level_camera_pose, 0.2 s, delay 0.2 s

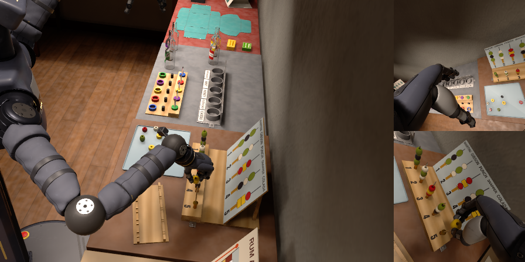R 81 948 901, 0 100 0, 85 0 53, 16, tips 15 30 124, 23 61 125, 6 61 125, -10 42 56, -22 42 51. L -121 524 1229, 0 100 0, -94 0 -33, 96, tips 15 12 123, 21 -106 124, 4 -106 125, -13 -107 122, -28 -104 102. Base. Camera 1977, 6 64 77, 100 -9 0
R520737475500600500585500553016t500500500i500500500m500500500r500500500l500500500 L470631557500600500406500467096t500500500i500500500m500500500r500500500l500500500 B500500500

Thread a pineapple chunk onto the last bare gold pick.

R522738472500600500585500553001t502519494i498490497m499490496r500499500
